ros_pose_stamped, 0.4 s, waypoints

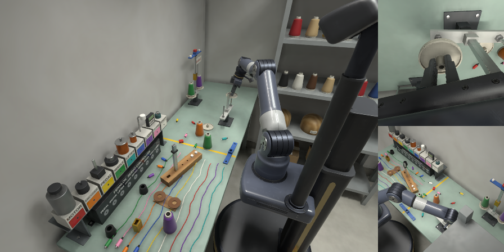R 383 -542 191, 25 7 -97, -26 96 0, 17. Base. Camera 125 785 830, 34 -75 -57, -92 -40 -2
pose: {position: {x: 0.3828, y: -0.5417, z: 0.1911}, orientation: {x: -0.131, y: 0.983, z: 0.019, w: 0.129}}
gripper: {position: 0.0167}
base: {forward: 0.0000, left: 0.0000, turn_left: 0.000}

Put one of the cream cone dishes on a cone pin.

pose: {position: {x: 0.3846, y: -0.5424, z: 0.1584}, orientation: {x: -0.127, y: 0.983, z: 0.018, w: 0.128}}
gripper: {position: 0.0000}
base: {forward: -0.0001, left: -0.0007, turn_left: 0.000}
